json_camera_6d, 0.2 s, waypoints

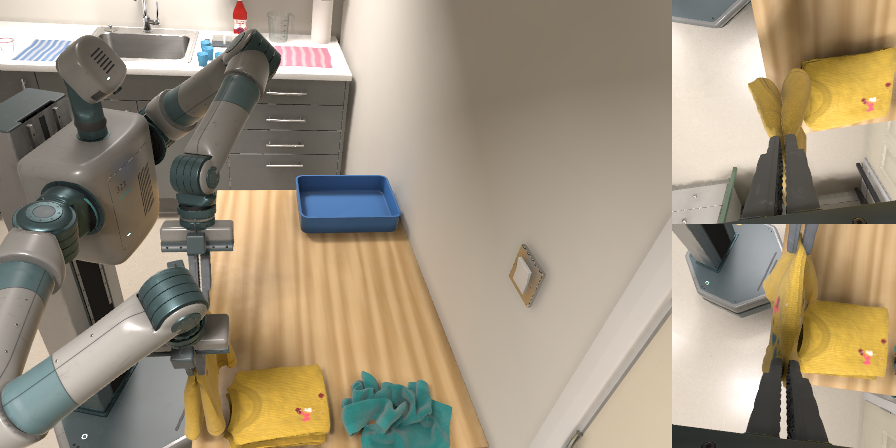R -243 247 854, -12 57 81, 99 -1 15, 7. L -264 155 973, -4 94 33, 99 -1 15, 5. Base. Camera 1798, 8 -79 -61
{"right": {"position": [-0.243, 0.247, 0.854], "rotation": [-0.095, -0.823, 0.561, 0.988, -0.009, 0.154], "gripper": 0.007}, "left": {"position": [-0.264, 0.155, 0.973], "rotation": [-0.147, -0.337, 0.930, 0.988, -0.010, 0.152], "gripper": 0.005}, "base": [0.000, 0.000, 0.000]}

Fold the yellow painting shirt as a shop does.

{"right": {"position": [-0.243, 0.248, 0.854], "rotation": [-0.092, -0.826, 0.557, 0.989, -0.009, 0.151], "gripper": 0.005}, "left": {"position": [-0.265, 0.155, 0.972], "rotation": [-0.141, -0.341, 0.929, 0.989, -0.009, 0.147], "gripper": 0.004}, "base": [0.000, 0.000, 0.000]}
